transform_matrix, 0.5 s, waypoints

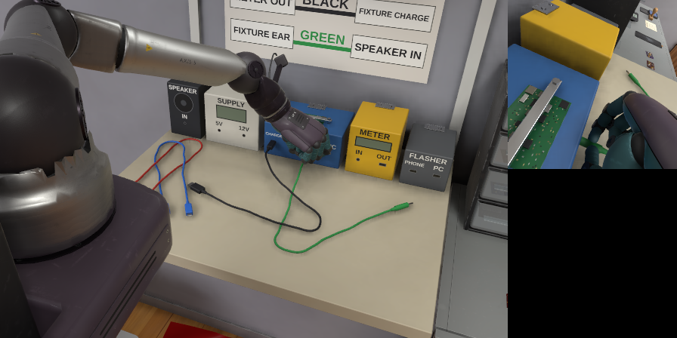R 620 -177 26, 27 -4 -96, -15 -99 0, 0, tips 17 35 106, 19 53 109, 7 45 63, -10 43 56, -22 42 51. Base. Camera -256 -306 579, 80 23 -55, 28 -96 1
matrix: 0.951 -0.152 0.271 0.620 -0.147 -0.988 -0.041 -0.177 0.274 -0.001 -0.962 0.026; gripper: 0.000; thumb: 0.017 0.035 0.106; index: 0.019 0.053 0.109; middle: 0.007 0.045 0.063; ring: -0.010 0.043 0.056; little: -0.022 0.042 0.051
base: 0.000 0.000 0.000

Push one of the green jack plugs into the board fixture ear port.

matrix: 0.950 -0.149 0.273 0.633 -0.143 -0.989 -0.041 -0.177 0.276 0.000 -0.961 0.027; thumb: 0.020 0.052 0.096; index: 0.022 0.035 0.096; middle: 0.007 0.044 0.063; little: -0.021 0.042 0.051
